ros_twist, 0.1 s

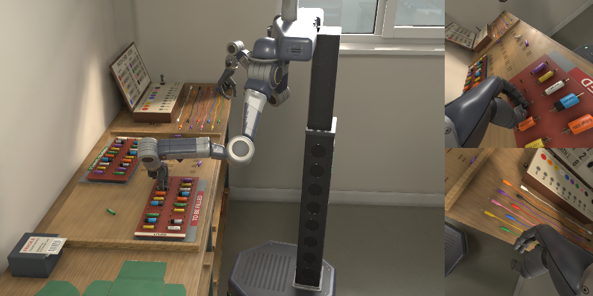R 343 -378 135, -43 0 -90, 90 0 -43, 20, tips 15 30 124, 24 64 125, 6 64 125, -10 40 66, -21 39 59. L 418 393 51, 0 0 -100, -19 98 0, 11, tips 16 -33 124, 24 -59 125, 7 -60 125, -10 -41 59, -21 -41 54. Base. Camera -183 1812 965, 23 -87 -44, -97 -25 -1

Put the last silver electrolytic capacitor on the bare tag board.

right_twist: {linear: {x: 0.000, y: 0.000, z: 0.000}, angular: {x: 0.00, y: 0.00, z: 0.00}}
right_gripper: {position: 0.020}
right_thumb: {thumb_x: 0.000, thumb_y: 0.000, thumb_z: 0.000}
right_index: {index_x: 0.000, index_y: 0.000, index_z: 0.000}
right_middle: {middle_x: 0.000, middle_y: 0.000, middle_z: 0.000}
right_ring: {ring_x: 0.000, ring_y: 0.000, ring_z: 0.000}
right_little: {little_x: 0.000, little_y: 0.000, little_z: 0.000}
left_twist: {linear: {x: 0.000, y: 0.000, z: 0.000}, angular: {x: 0.00, y: 0.00, z: 0.00}}
left_gripper: {position: 0.009}
left_thumb: {thumb_x: -0.005, thumb_y: 0.025, thumb_z: 0.005}
left_index: {index_x: 0.003, index_y: -0.021, index_z: 0.005}
left_middle: {middle_x: 0.001, middle_y: -0.021, middle_z: 0.009}
left_ring: {ring_x: 0.000, ring_y: 0.000, ring_z: 0.000}
left_little: {little_x: 0.000, little_y: 0.000, little_z: 0.000}
cmd_vel: {linear: {x: 0.000, y: 0.000}, angular: {z: 0.00}}
